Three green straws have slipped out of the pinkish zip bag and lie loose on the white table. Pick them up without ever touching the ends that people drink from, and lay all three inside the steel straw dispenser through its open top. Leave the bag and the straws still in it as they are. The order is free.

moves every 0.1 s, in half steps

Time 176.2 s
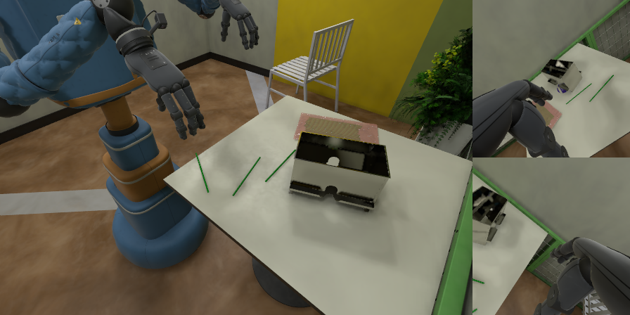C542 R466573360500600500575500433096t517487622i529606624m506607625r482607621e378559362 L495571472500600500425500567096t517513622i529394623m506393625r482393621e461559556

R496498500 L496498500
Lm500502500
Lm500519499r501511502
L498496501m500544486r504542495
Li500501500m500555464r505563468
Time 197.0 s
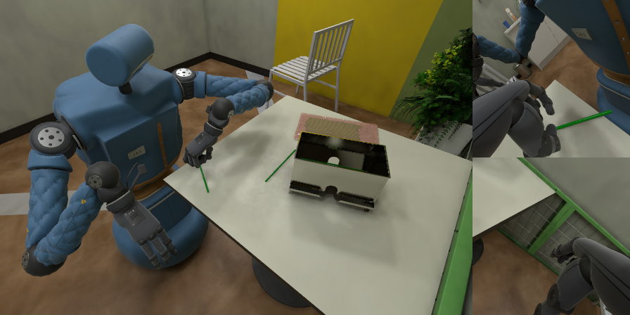C542 R440653332500600500575500434096t517487622i529606623m506607625r482607621e368655323 L460655407500600500582500557006t517470607i525438609m506456575r487460566e520623482

L495506503
hold
hold
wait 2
L502498499
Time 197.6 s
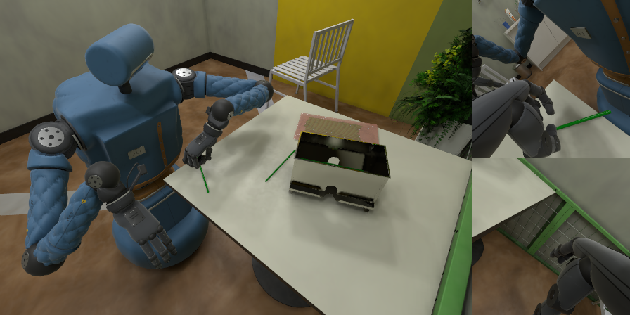C542 R440653332500600500575500433096t517487622i529606623m506607625r482607621e368655323 L460655407500600500582500557006t517470607i525438609m506456575r487460566e520623483

hold
L500496500
L500496500
hold
hold
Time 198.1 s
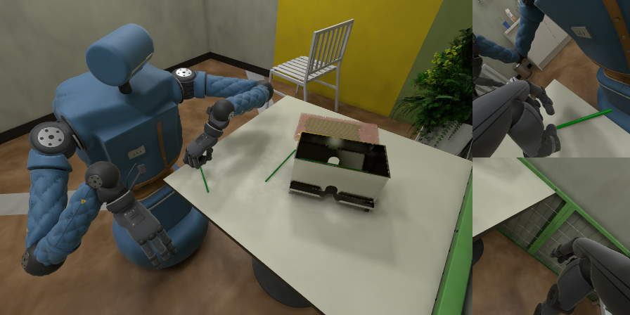C542 R440653332500600500575500433096t517487622i529606623m506607625r482607621e368655323 L461655407500600500582500557006t517470607i525438609m506456575r487460566e520623482

L499514503
L499530503
L501532502
L499524503501500497500
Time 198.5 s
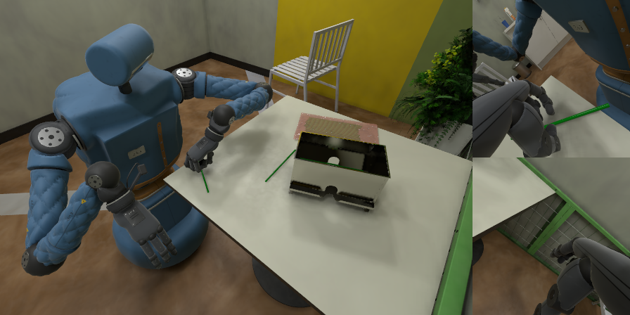C542 R440653332500600500575500433096t517487622i529606623m506607625r482607621e368655323 L461660407500600500582500557006t517470607i525438609m506456575r487460566e520626483

L499516503
L498510501500500500500
hold
hold
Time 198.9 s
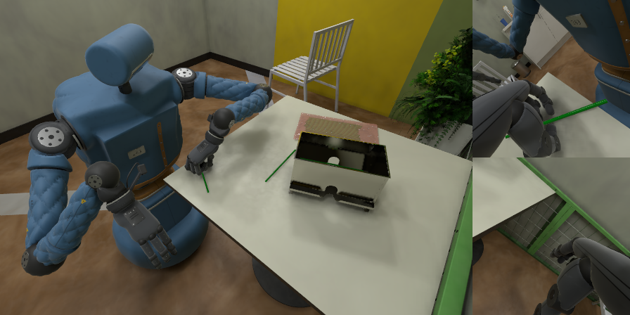C542 R440653332500600500575500434096t517487622i529606623m506607625r482607621e368655323 L461663407500600500582500557006t517470607i525438609m506456575r487460566e519628484

Lt501498500i500502500
Lt500496500i499505500
hold
Lt500497500i500505500
L499500503t500497500i499504500
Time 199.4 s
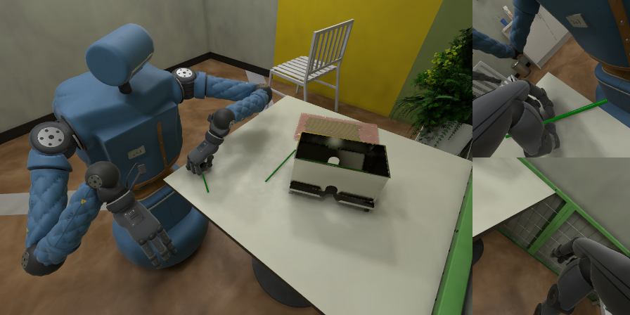C542 R440653332500600500575500433096t517487622i529606623m506607625r482607621e368655323 L461663407500600500582500557000t517466607i525443608m506456575r487460566e520628484

Li499504500
Lt500497501i500504501
Lt500497501i500504501
Lt500501500i500500499
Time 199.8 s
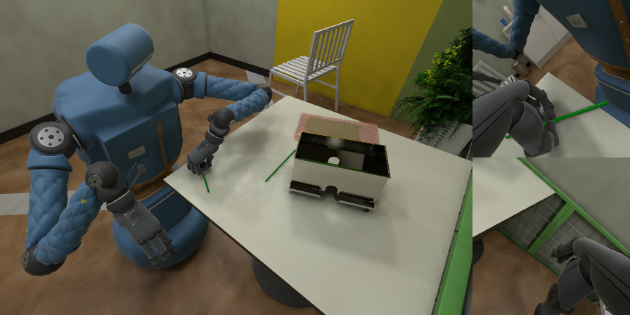C542 R440653332500600500575500434096t517487622i529606623m506607625r482607621e368655323 L461663407500600500582500557000t517463608i524447609m506456575r487460566e519628484

L498500501t501498499i500502498m500500498r500500499
Lt501498498m500500497r500500497
Lt501497499i500504499m500500497
Lm500500497r500500497
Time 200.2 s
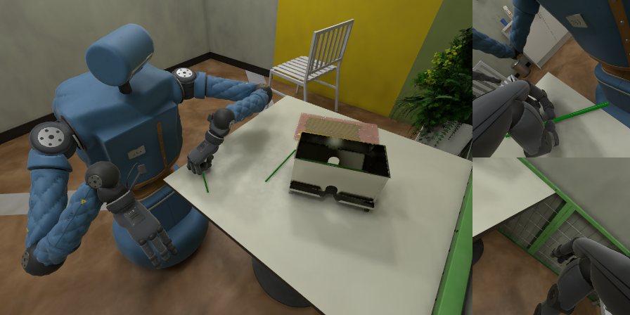C542 R440653332500600500575500433096t517487622i529606623m506607625r482607621e368655323 L461663407500600500582500557000t517463607i524447608m506456572r487459564e520628484

Li500504498m500500497r500500497
Lm500500497
L498496501m500500497r500500497
L499486503
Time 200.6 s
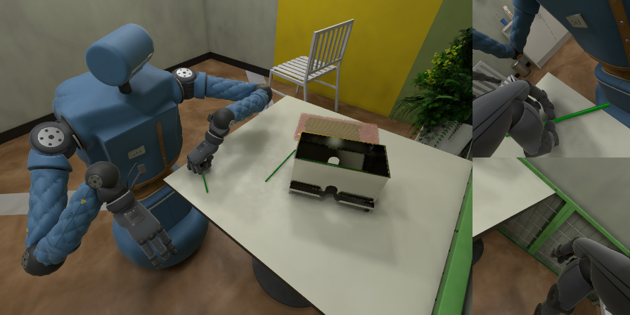C542 R440653332500600500575500434096t517487622i529606623m506607625r482607621e368655323 L461663407500600500582500557000t517463607i524448609m506456568r487459561e520628483

L503472501m500500497r500499498
L513454498
L527440496
L553436490
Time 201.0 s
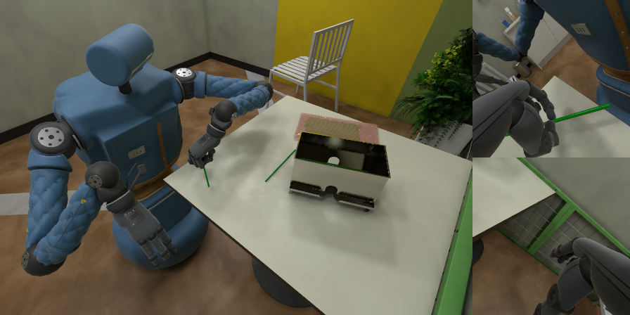C542 R440653332500600500575500433096t517487622i529606623m506607625r482607621e368655323 L463656407500600500582500557000t517463607i524448609m506456565r487459559e520623483

L574438484
L583442484
L585444483
L585444483e501472488
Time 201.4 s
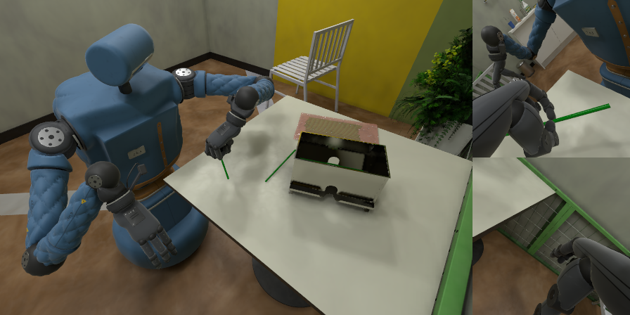C542 R440653332500600500575500434096t517487622i529606623m506607625r482607621e368655323 L482641403500600500582500557000t517463607i524448609m506456565r487458559e521619484

L585442483
L585442483
L585444483
L585444483
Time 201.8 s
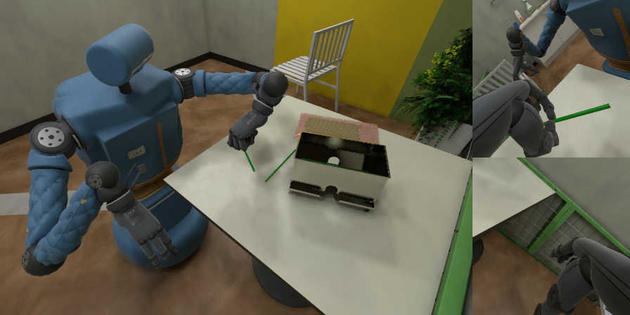C542 R440653332500600500575500433096t517487622i529606623m506607625r482607621e368655323 L502629399500600500582500557000t517463607i524448609m506456565r487458559e520612479

L585444483499498498500
L587448482499494498500
L589452482501488497500e485454451
L589460482501478497500e484454452
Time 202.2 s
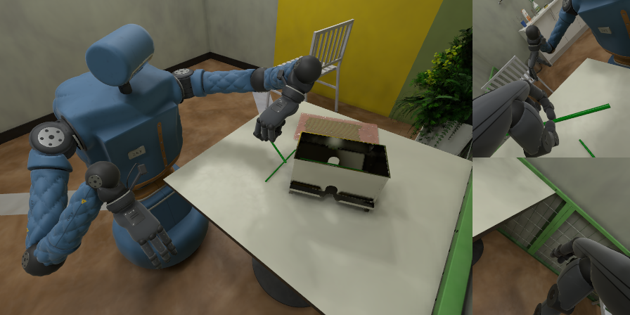C542 R440653332500600500575500433096t517487622i529606623m506607625r482607621e368655323 L522618395499600500579501561000t517463607i524448609m506456565r487458559e518603469

L587468482499470498500e482462453
L580480486496466502500e483472464
L569488487495464503500
L559492489493462503500
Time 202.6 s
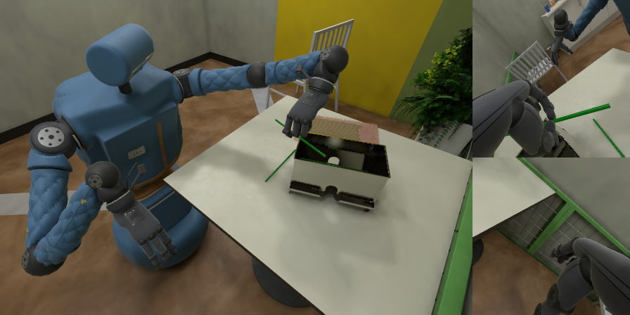C542 R440653332500600500575500433096t517487622i529606623m506607625r482607621e368655323 L540613391497600497562504578000t517463607i524448609m506456565r487458559e515597462

L553496490493464503500
L550500494494464501500
L546502494494464501500
L544502494494464501500
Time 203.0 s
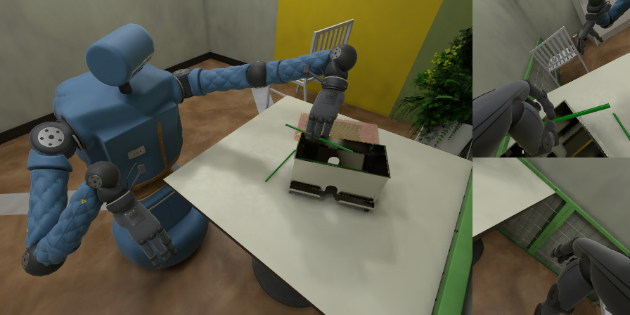C542 R440653332500600500575500433096t517487622i529606623m506607625r482607621e368655323 L552613389496600491538510592000t517463607i524448609m506456565r487458559e515596462

L541502493494464501500
L539502494494464501500
L539504494496464500500
L537504493497466499500
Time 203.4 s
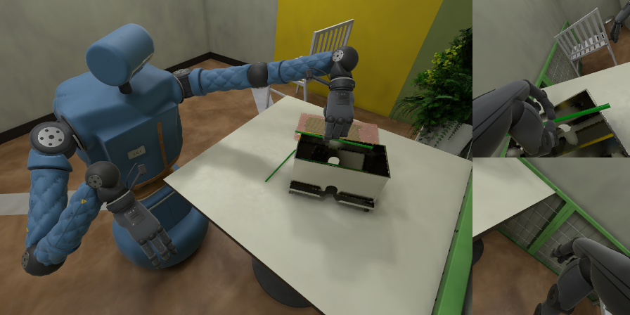C542 R440653332500600500575500433096t517487622i529606623m506607625r482607621e368655323 L562614387498599486512514598000t517463607i524448609m506456565r487458559e516597464

L532502493499468498500
L527500496499472498500
L521500497499480498500
L511500499499490498500
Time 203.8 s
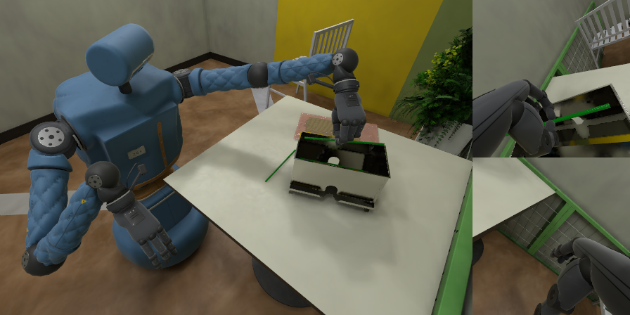C542 R440653332500600500575500433096t517487622i529606623m506607625r482607621e368655323 L569615385501599486491514599000t517463607i524448609m506456565r487458559e516597464

hold
hold
L495498503500500500500
L495502503
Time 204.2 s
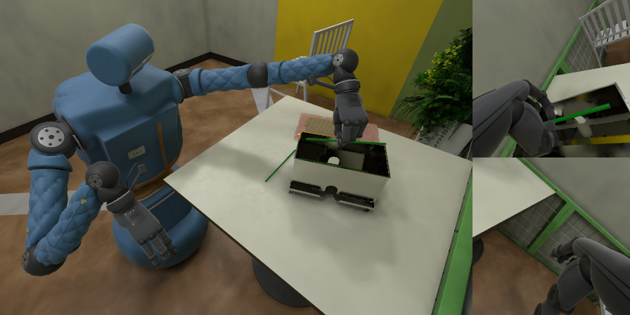C542 R440653332500600500575500434096t517487622i529606623m506607625r482607621e368655323 L569615385502599486490514598000t517463607i524448609m506456565r487458559e516597464

L495526503503508501500
L494556501507514501500
L495578498512510501500
L496588500516504501500
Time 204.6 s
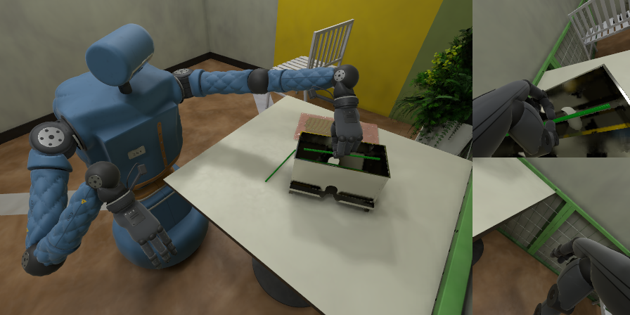C542 R440653332500600500575500433096t517487622i529606623m506607625r482607621e368655323 L569629385500600492497508600000t517463607i524448609m506456565r487458559e516602461

L494582501515502499500e499526480
L494572501513500498500
L495556504506500499500
L495544504
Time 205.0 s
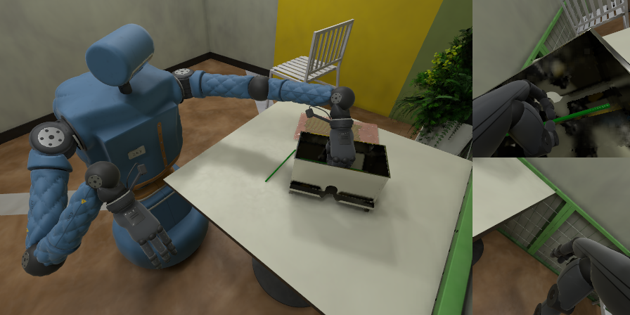C542 R440653332500600500575500434096t517487622i529606623m506607625r482607621e368655323 L569644385500600500497500600000t517463607i524448609m506456565r487458559e516608460

L497524504
hold
hold
hold
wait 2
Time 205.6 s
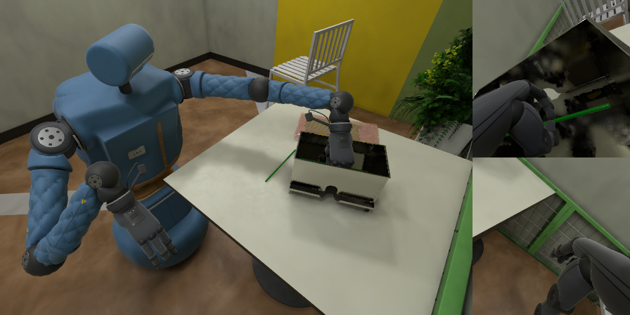C542 R440653332500600500575500434096t517487622i529606623m506607625r482607621e368655323 L569647385500600500497500600000t517463607i524448609m506456565r487458559e517610461

L493496503
L491496504
hold
hold
hold
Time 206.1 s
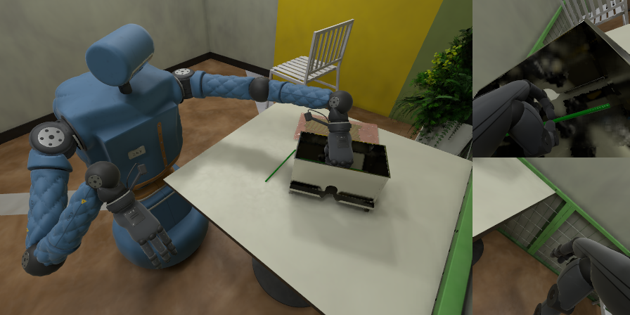C542 R440653332500600500575500433096t517487622i529606623m506607625r482607621e368655323 L569646385500600500497500600000t517463607i524448609m506456565r487458559e517610462

L496496502t500499500i500502499
L496494502t500499500i500501500
L495492503t500501500i500499500
L495492503t500502500i500498500
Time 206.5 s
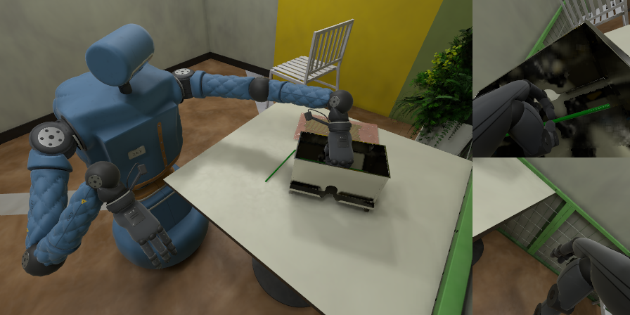C542 R440653332500600500575500434096t517487622i529606623m506607625r482607621e368655323 L569646385500600500497500600000t517464607i524447609m506456565r487458559e517610462

L496492502t500503500i500497500
L496488502t500505500i501493500m500500502r500501502
L495466503t500505500i501492500m500500506r500501505
L495442503497500499500t500503500m500500506r500501506
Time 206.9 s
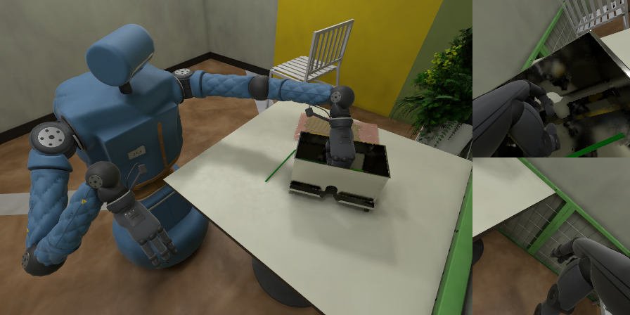C542 R440653332500600500575500433096t517487622i529606623m506607625r482607621e368655323 L569641385500600500497500600005t517469607i525439609m506456569r487460562e517608461

L495418503489500501500m500500506r500500505
L494402505482498500500m500500504r500500503
L486398511484494499500
L476404518487490500500r500500501e506470546
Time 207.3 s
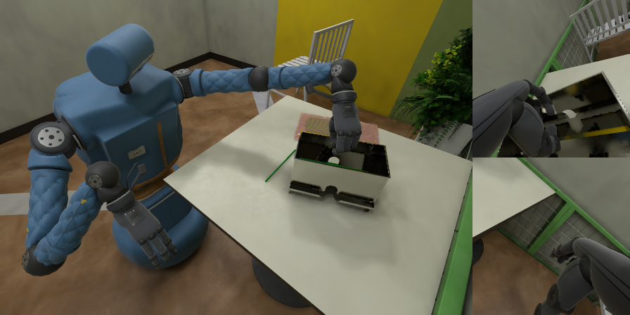C542 R440653332500600500575500434096t517487622i529606623m506607625r482607621e368655323 L567620386500599489494511599006t517470607i525438609m506456574r487460566e517601465

L462428523493484499500m500500501
L453456527497480499500
L448474530500476500500
L440484533505472502500
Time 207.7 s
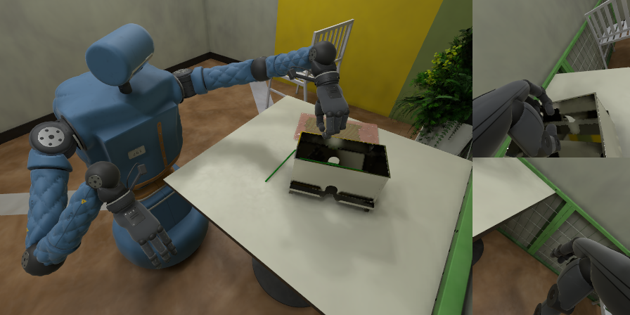C542 R440653332500600500575500433096t517487622i529606623m506607625r482607621e367655323 L557611392503599488478513597006t517470607i525438609m506456575r487460566e519599481

L429492537509468505500
L425496538509466505500
L428500539509466505500
L431504537509466505500e494488534
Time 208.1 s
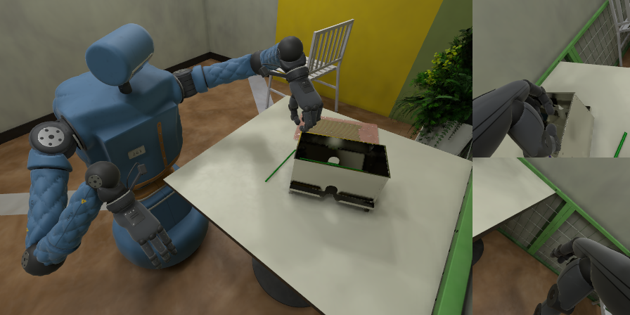C542 R440653332500600500575500434096t517487622i529606623m506607625r482607621e368655323 L541611401503600495453506588006t517470607i525438609m506456575r487460566e519597494

L435512536507466505500e494490529
L440524533504464503500
L446538531500464500500
L458562523498466501500
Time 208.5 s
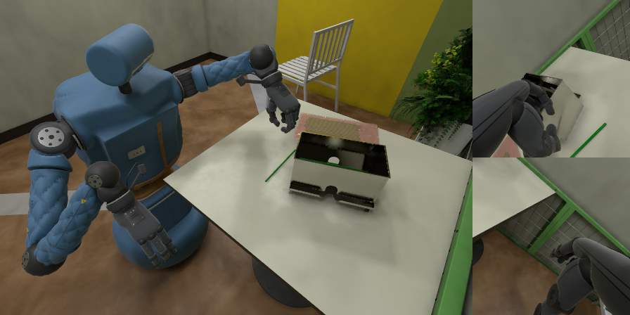C542 R440653332500600500575500434096t517487622i529606623m506607625r482607621e368655323 L529619408503600497431505572006t517470607i525438609m506456575r487460566e517597501

L472582516497466499500
R498498501 L486594509499470498500
L495596503499474498500e506528495
L502592499499480498500
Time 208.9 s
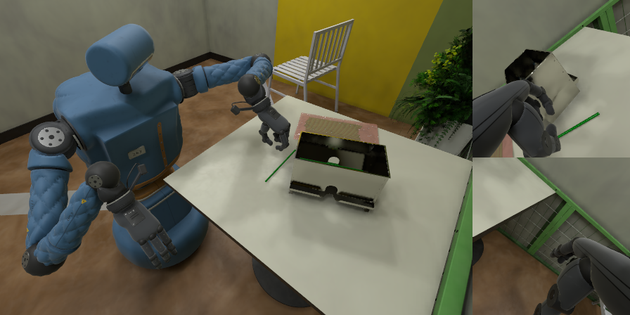C542 R440653332500600500575500434096t517487622i529606623m506607625r482607621e368655323 L527640409505600497417506555006t517470607i525438609m506456575r487460566e518603502

L507582497499486498500
L513566496
L513550496500498500500
L508526498
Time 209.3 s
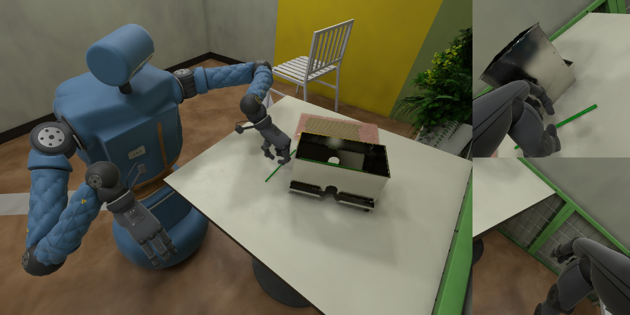C542 R440653332500600500575500434096t517487622i529606623m506607625r482607621e368655323 L530654408506600497414506551006t517470607i525438609m506456575r487460566e519610501

hold
hold
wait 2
L500496500
L502496499
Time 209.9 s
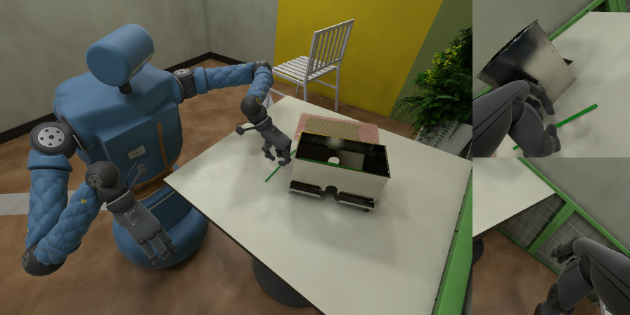C542 R440653332500600500575500433096t517487622i529606623m506607625r482607621e368655323 L530654408506600497414507551006t517470607i525438609m506456575r487460566e519610501

hold
hold
hold
L504514503
L508532503
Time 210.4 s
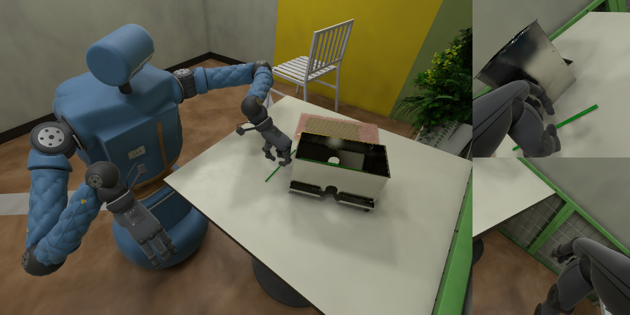C542 R440653332500600500575500433096t517487622i529606623m506607625r482607621e368655323 L531656408506600497414507551006t517470607i525438609m506456575r487460566e519611501

L506534504
L501526502497500499500
L498518501
L498510501500500500500e501500497
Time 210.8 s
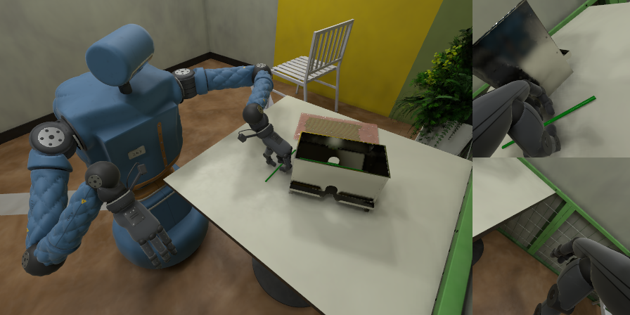C542 R440653332500600500575500433096t517487622i529606623m506607625r482607621e368655323 L532662408506600496414507551006t517470607i525438609m506456575r487460566e519614502

hold
hold
Lt500500501
hold
Lt501498501i500503500
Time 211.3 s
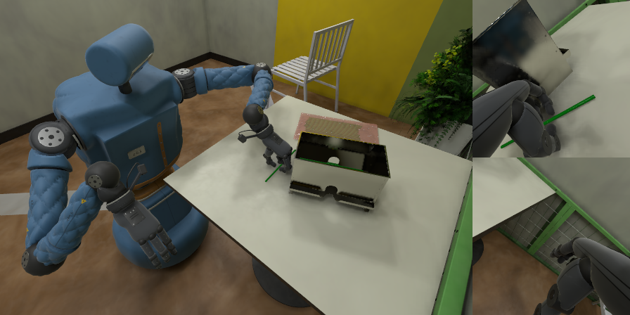C542 R440653332500600500575500434096t517487622i529606623m506607625r482607621e368655323 L532663408506600496414507551006t517469607i525438609m506456575r487460566e519613502

Lt500496501i499505500
Li499505500
Lt500497500i499505499
Lt500497500i499505500
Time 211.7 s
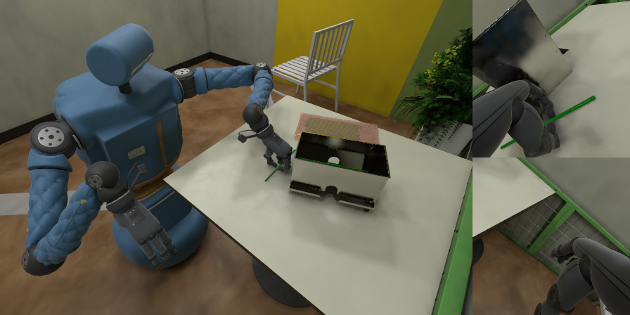C542 R440653332500600500575500433096t517487622i529606623m506607625r482607621e368655323 L532663408506600496414507551000t517465607i525444609m506456575r487460566e519613501

Li499505500
Lt500497500i500505500
Lt500501500i500501499
Lt501499499i500502498m500500499r500500499
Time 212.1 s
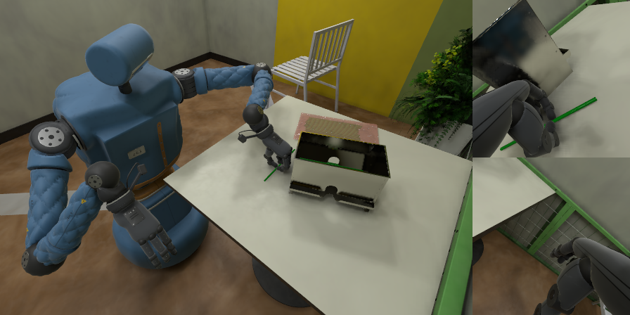C542 R440653332500600500575500433096t517487622i529606623m506607625r482607621e368655323 L532663408506600496414507551000t517464607i524448609m506456575r487460566e519613501

L498498501t501497498i500503497m500500497r500500497
Li500503498
Lt500497499m500500497r500500497
Li500503499m500500497r500500497
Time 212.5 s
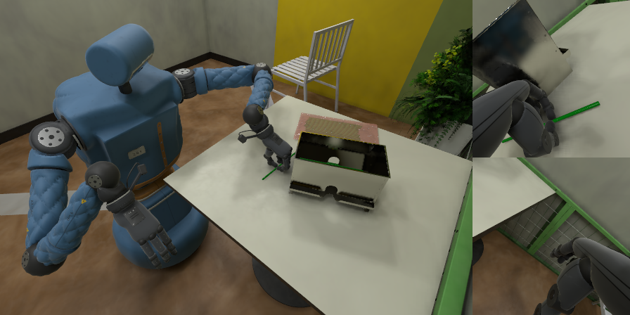C542 R440653332500600500575500433096t517487622i529606623m506607625r482607621e368655323 L532663408506600496414507551000t517464606i524448608m506456571r487460563e519613501

Lm500500497r500500497
Lm500500497r500500497
L498496501
L496484502t501497499i500504498m500500497r500499498
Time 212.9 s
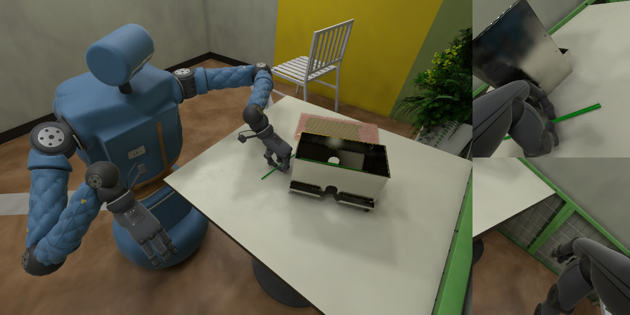C542 R440653332500600500575500434096t517487622i529606623m506607625r482607621e368655323 L532663408506600496414507551000t517464607i524448609m506456568r487459560e519613501

L495470503
L489452505
L483434506500502500500
L487414504503506501500
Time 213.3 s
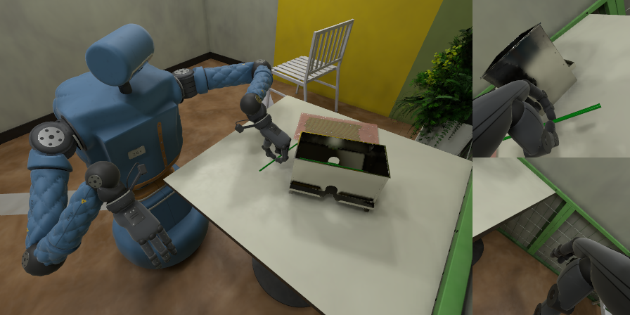C542 R440653332500600500575500434096t517487622i529606623m506607625r482607621e368655323 L530653409506600496415507551000t517464607i524448609m506456566r487459559e519610502

L493400503504510503500e497460495
L498392501503512505500e496454491
L502392499503514505500e496458487
L508394494504518503500e497462484
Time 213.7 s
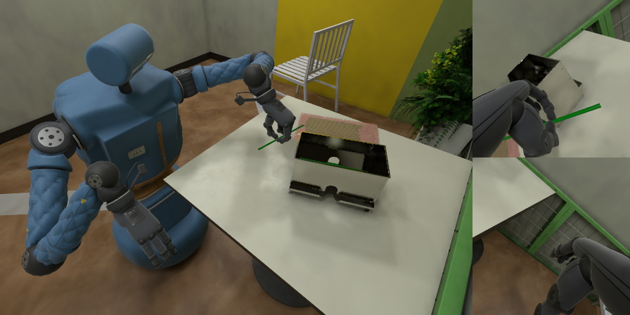C542 R440653332500600500575500434096t517487622i529606623m506607625r482607621e368655323 L529630409503600498419503559000t517464607i524448609m506456566r487459559e518600502

L519402489504522503500
L532422480501528502500
L544448472500534500500
L553472468496536497500
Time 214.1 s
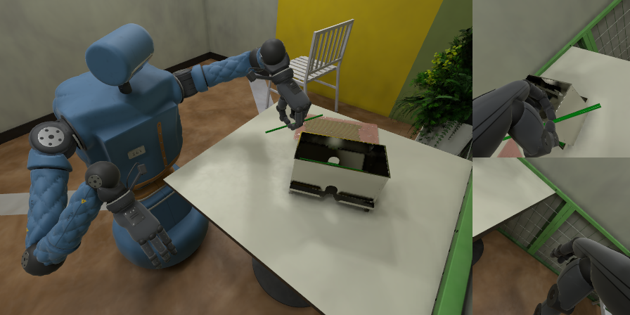C542 R440653332500600500575500433096t517487622i529606623m506607625r482607621e368655323 L538613404501600499436502577000t517464607i524448609m506456566r487459558e518595496

L555488467493536495500
L555498467492534493500
L557502466490534494500
L557504466491534495500e504510458
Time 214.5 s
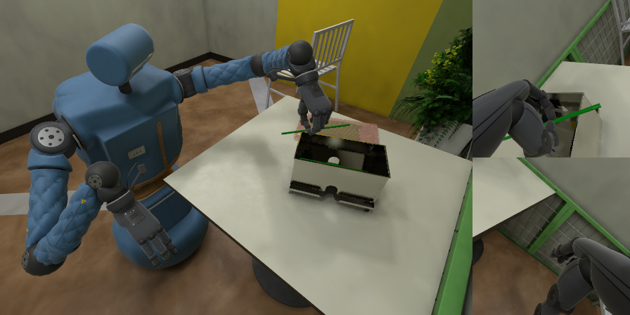C542 R440653332500600500575500433096t517487622i529606623m506607625r482607621e368655323 L551613395503600492460508591000t517464607i524448609m506456566r487459558e519598490

L555504467491534495500
L553502468491532495500
L551502471494530496500
L543500475496526497500
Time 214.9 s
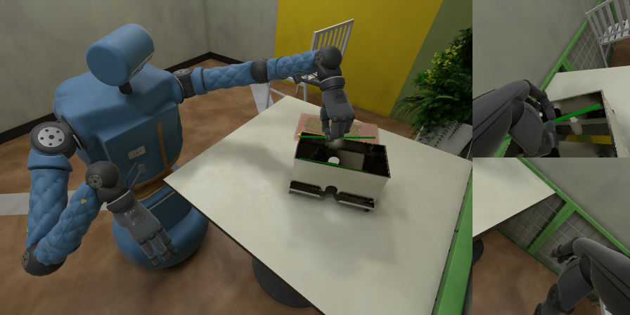C542 R440653332500600500575500433096t517487622i529606623m506607625r482607621e368655323 L563614388502599486483514598000t517464607i524448609m506456566r487459558e519599478

L532500480499520498500
L515500490499512498500
hold
L497498504
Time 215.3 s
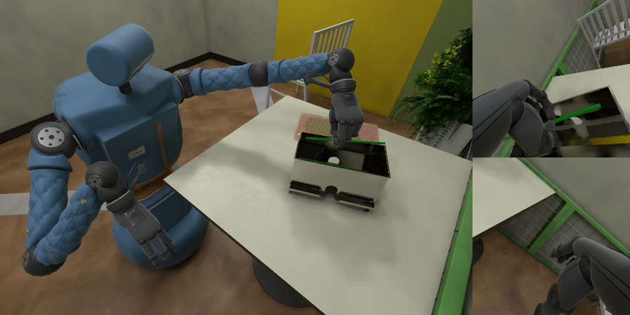C542 R440653332500600500575500434096t517487622i529606623m506607625r482607621e368655323 L567614386502599486491515598000t517464607i524448609m506456566r487459558e517598468

hold
hold
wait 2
L495498504
hold
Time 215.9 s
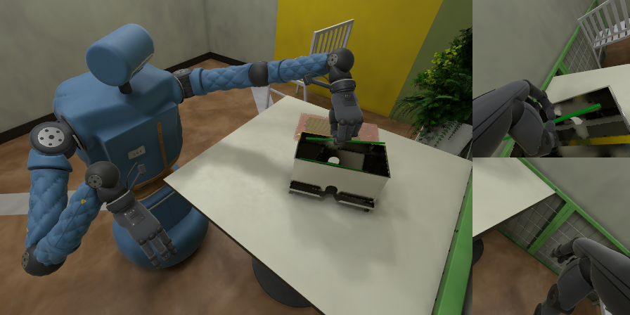C542 R440653332500600500575500433096t517487622i529606623m506607625r482607621e368655323 L567615386502599486490514598000t517464607i524448609m506456566r487459558e517598468

hold
hold
L494518501501512502500
L493542499503522501500
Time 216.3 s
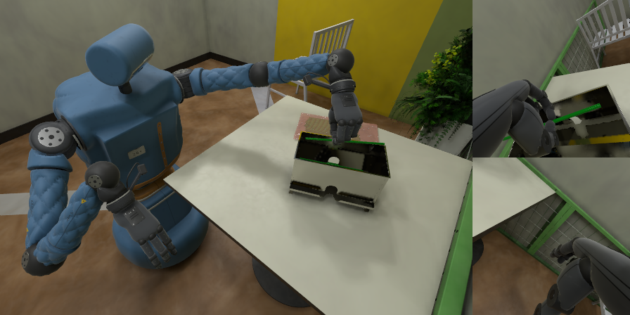C542 R440653332500600500575500433096t517487622i529606623m506607625r482607621e368655323 L566616386501599486494514599000t517464607i524448609m506456566r487459558e517599467

L496570497511518499500
L495590498518512500500
L496592500518506500500
L496582502515500499500
